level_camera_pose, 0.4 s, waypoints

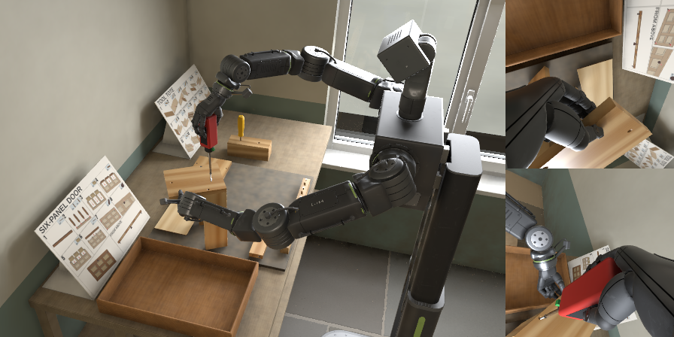R -117 809 1313, 0 100 -3, -83 -2 -55, 33, tips -1 19 102, 21 62 105, 5 68 105, -13 65 103, -23 61 92. L -219 1044 1294, -26 0 97, 0 -100 0, 9, tips 13 -29 104, 20 -51 105, 5 -51 105, -8 -36 47, -18 -35 43. Base. Camera 2134, 1 58 81, 100 -2 0
R471702578500600497417498445033t500500500i500500500m500500500r500500500l500500500 L445761574474500597500400500009t500500500i500500500m500500500r500500500l500500500 B500500500

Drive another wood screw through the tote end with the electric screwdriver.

R469708577498600497417497445018t517548473i496474490m499478493r503491498 L446761574474500597500400500000t507456467i494529482m498525483l500501501
